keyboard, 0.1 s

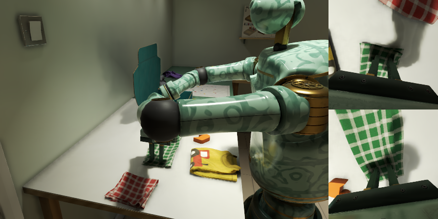R 16 472 870, -3 100 2, -97 -3 24, 22. L -30 472 708, -3 100 1, -97 -3 25, 23. Base. Camera 1266, 0 37 93, 100 0 0

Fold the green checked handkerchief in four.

R> z8 L> a1 z7
